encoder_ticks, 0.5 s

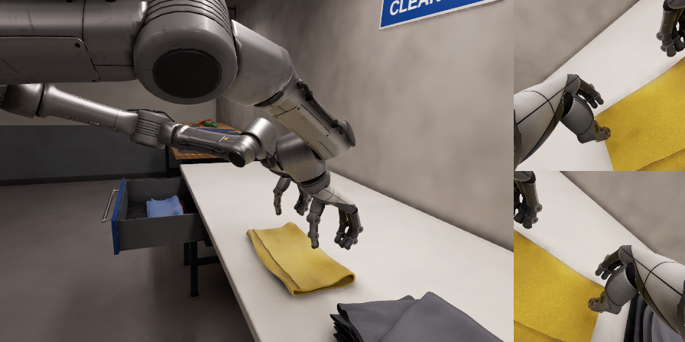R joints 95 32 -116 54 -84 37 -131, 808 -103 908, -6 0 -100, 100 0 -6, 49, tips 13 18 134, 24 83 135, 6 84 135, -12 84 132. L joints 66 29 -64 74 42 -69 60, 808 92 907, -6 0 -100, -100 0 6, 50, tips 13 -18 134, 25 -84 135, 7 -84 135, -12 -85 132. Torso joints 732. Base. Camera 432 -650 1227, 33 91 -24, 94 -34 3
3126,2408,733,2664,1092,2470,554,49,13,18,134,24,83,135,6,84,135,-12,84,132,2799,2382,1321,2894,2531,1263,2734,50,13,-18,134,25,-84,135,7,-84,135,-12,-85,132,732,0,0,2048

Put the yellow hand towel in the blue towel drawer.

3084,2374,758,2570,1119,2471,482,49,13,18,134,24,83,135,6,84,135,-12,84,132,2806,2349,1315,2809,2531,1310,2705,49,13,-18,134,25,-84,135,7,-84,135,-12,-85,132,732,0,0,2048
